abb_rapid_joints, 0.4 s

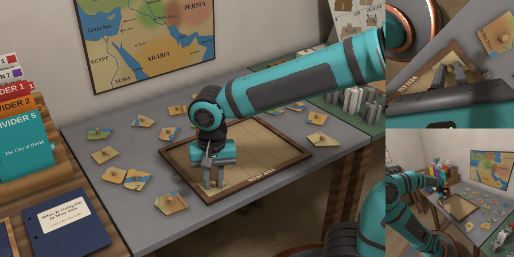R joints -63 -19 136 0 63 66, 226 320 26, 0 0 -100, 5 100 0, 22. Camera -534 419 702, 83 -6 -55, -11 -99 -6
MoveAbsJ [-62.7,-18.9,135.8,-0.1,63.3,65.5], vmax, fine, tool0;
g_MoveTo 22.5;

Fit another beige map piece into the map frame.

MoveAbsJ [-62.8,-18.6,132.5,0.0,66.3,65.7], vmax, fine, tool0;
g_MoveTo 28.4;
